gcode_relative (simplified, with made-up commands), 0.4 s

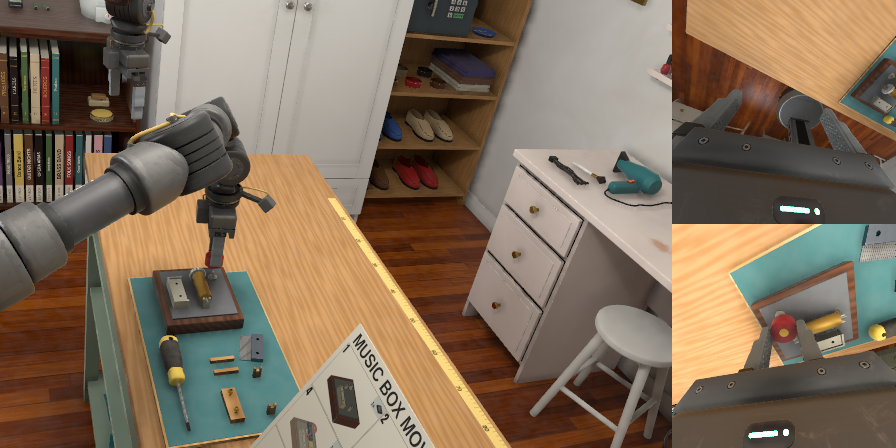R 600 -18 101, 0 0 -100, -41 -91 0, 35. L 547 320 278, 0 0 -100, 0 -100 0, 110. Base. Camera -24 -1012 910, 59 63 -51, 79 -58 20

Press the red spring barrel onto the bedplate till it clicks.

T1 G91 G1 X3.1 Y4.4 Z-2.7 A-0.1 B0.2 C-1.7 S0.0
